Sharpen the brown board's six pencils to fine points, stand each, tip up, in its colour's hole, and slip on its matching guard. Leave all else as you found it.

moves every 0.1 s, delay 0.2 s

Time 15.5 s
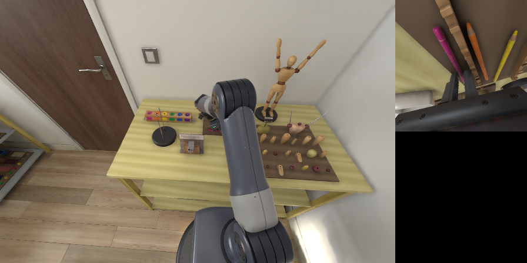C550 R541660382558581490518499598010e522558325 E504550

hold
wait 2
R501495499
R501489499
R501479499
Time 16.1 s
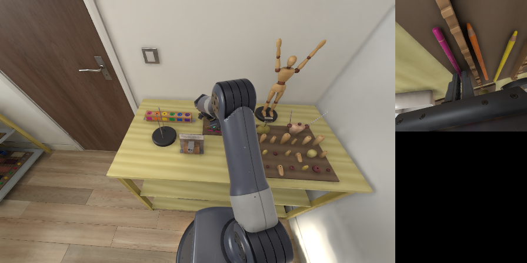C550 R541659382558581490518499598006e522558324 E504550

R502470497501502501500
R504466483507510507500
R505468469513521513500
R502473462517532519500
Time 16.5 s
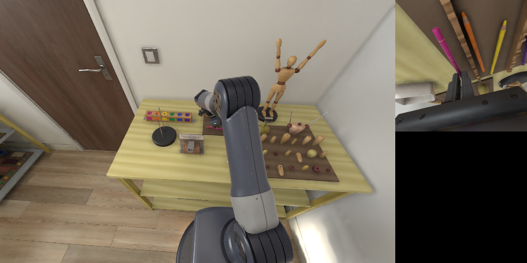C550 R542648379553584490525496597006e525549317 E504550

R496477460518541524500
R487479461514546526500
R479479463510548526500
R470479468505548527500
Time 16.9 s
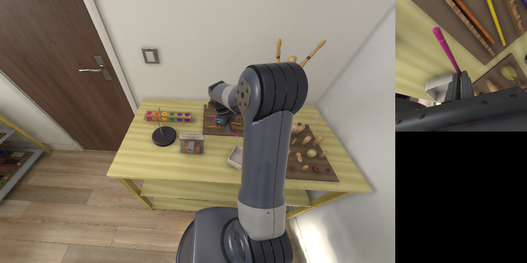C550 R541639364524597493569488572006e535533297 E504550

R463479473500548528500
R457479479494547529500
R453479484489546529500
R452479489485541528500
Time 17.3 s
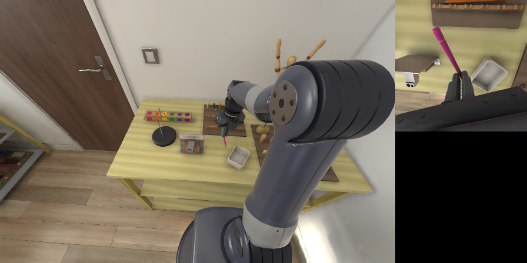C550 R526630352480598497598520507006e539527281 E504550

R452479491484535526500
R463482492489522517500
R476487492494510508500
R487493495
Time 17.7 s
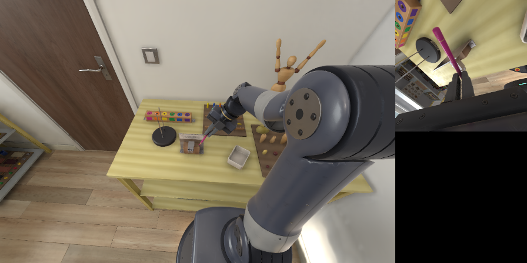C550 R506621347444583501572549450006e539526275 E504550

hold
hold
hold
hold
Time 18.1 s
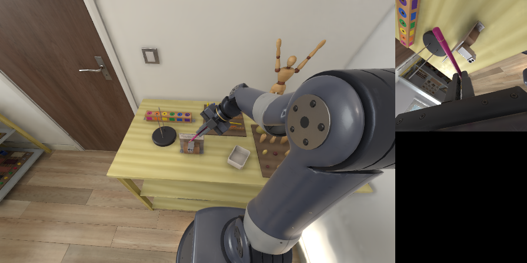C550 R502619346441581502567550445006e539525274 E504550

hold
hold
R501500500
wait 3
R499500499503497501500
R497499497506493502500
R496499496513484503500
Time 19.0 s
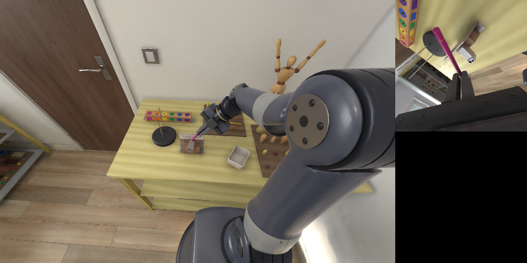C550 R501619346441580502568551447006e539525274 E504550

R496499496520475504500
R496499495526469505500
R495499495529466506500
R495499496531467506500
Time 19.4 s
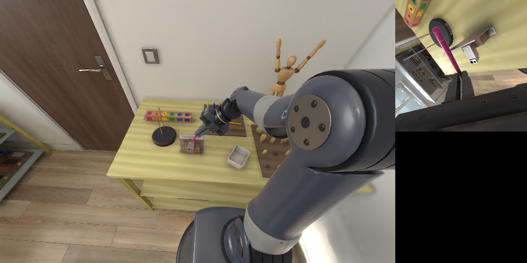C550 R499619344435576503576564488006e539525274 E504550

R495500496532467506500
R496500495534467505500
R496500495534469505500
R496501495535470505500
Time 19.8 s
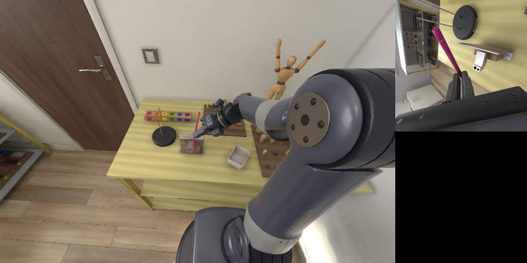C550 R497619342428569503559559554006e539525275 E504550

R496501496535471505500
R496502497534473505500
R496503497531476504500
R498508497521484503500
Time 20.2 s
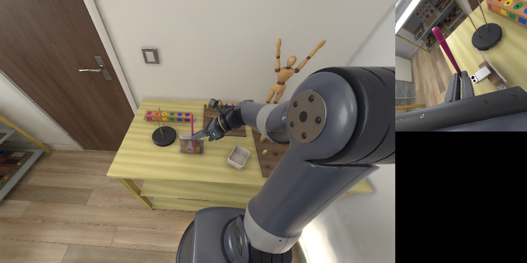C550 R495619341421561504522522595006e540526277 E504550

R499513498512491502500
R500513500506496501500
R501509500502499500500
R501504499
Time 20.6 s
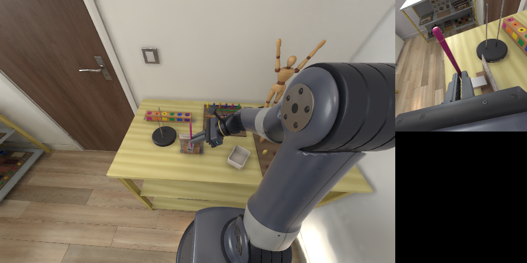C550 R494624340418558504506500600006e540527282 E504550

hold
hold
hold
R500501500
R500503499501500500500
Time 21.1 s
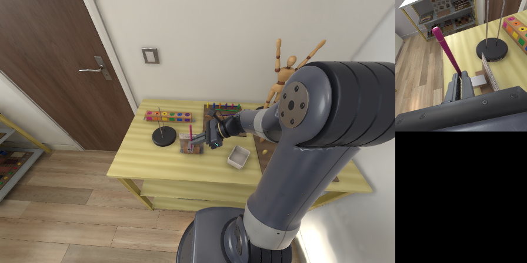C550 R494625340419558504506501600006e540527282 E504550

R500505499
R500505499
R500505500
R501505500
